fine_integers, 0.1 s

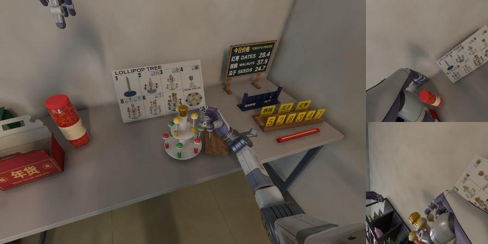R 600 -247 193, 3 94 34, 88 -19 44, 22, tips 15 21 125, 15 71 126, 7 45 64, -10 43 57, -22 41 51. L 623 80 547, 0 0 -100, -100 0 0, 96, tips 15 12 123, 21 -106 124, 4 -106 125, -13 -107 122, -28 -104 102. Base. Head -18 42. Camera 129 -26 631, 70 -23 -67, -31 -95 0
60046,-24688,19282,-7754,-12268,-17778,2157,1516,2112,12453,1513,7066,12554,663,4472,6378,-1002,4256,5700,-2218,4135,5120,62336,8044,54690,22212,-22206,9,9600,1508,1201,12308,2108,-10566,12423,399,-10619,12530,-1252,-10690,12154,-2813,-10437,10222,0,0,0,-3179,7363

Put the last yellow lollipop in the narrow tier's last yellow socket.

58558,-27281,21203,-7742,-12264,-17780,2232,1520,2145,12451,1510,7342,12511,664,4445,6987,-1003,4104,6216,-2207,4072,5582,62345,8001,54707,22214,-22209,7,9600,1508,1199,12309,2108,-10565,12424,399,-10619,12530,-1252,-10690,12154,-2813,-10437,10222,-17,1,1,-3187,7363
